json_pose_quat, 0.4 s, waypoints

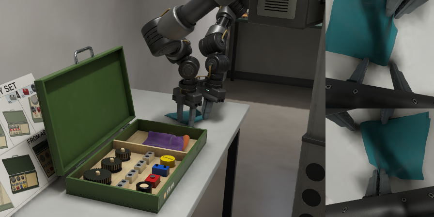R 368 -43 16, 12 11 -99, 97 -22 10, 4. L 394 62 16, 3 -2 -100, -97 24 -3, 50. Base. Camera -460 1514 632, 52 -79 -32, -83 -56 4
{"right": {"position": [0.368, -0.043, 0.016], "rotation": [0.005, -0.776, -0.625, -0.083], "gripper": 0.004}, "left": {"position": [0.394, 0.062, 0.016], "rotation": [0.003, -0.618, 0.786, -0.018], "gripper": 0.050}, "base": [0.000, 0.000, 0.000]}

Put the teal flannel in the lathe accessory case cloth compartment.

{"right": {"position": [0.369, -0.045, 0.013], "rotation": [0.005, -0.776, -0.625, -0.082], "gripper": 0.006}, "left": {"position": [0.397, 0.061, 0.012], "rotation": [0.004, -0.618, 0.786, -0.019], "gripper": 0.040}}
